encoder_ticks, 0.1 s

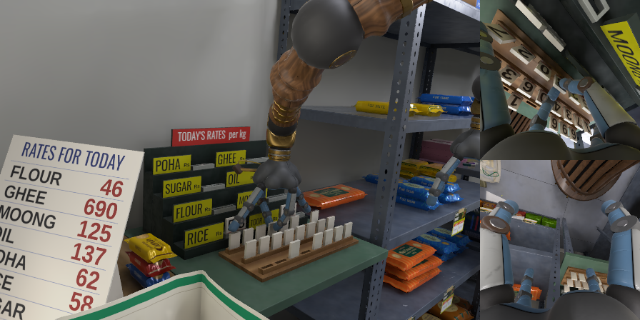R joints 26 45 -105 113 43 -97 1, 399 79 181, 0 0 -100, 0 100 0, 195, tips 0 -110 179, 109 0 179, 0 109 179, -109 0 179. L joints 80 58 -111 82 58 -68 -136, 556 545 61, 0 0 -100, 87 50 0, 6, tips 0 12 179, 146 0 158, 0 -13 179, -143 0 160. Torso joints 593. Base. Camera -397 847 436, 96 -20 -20, -19 -98 7
2338,2556,859,3338,2539,945,2059,195,0,-110,179,109,0,179,0,109,179,-109,0,179,2964,2708,783,2986,2711,1276,503,6,0,12,179,146,0,158,0,-13,179,-143,0,160,593,0,0,2048

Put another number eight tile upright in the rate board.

2338,2556,859,3338,2539,945,2059,195,0,-110,179,109,0,179,0,109,179,-109,0,179,2964,2708,783,2986,2711,1276,503,0,0,8,179,147,0,158,0,-9,179,-146,0,157,593,0,0,2048
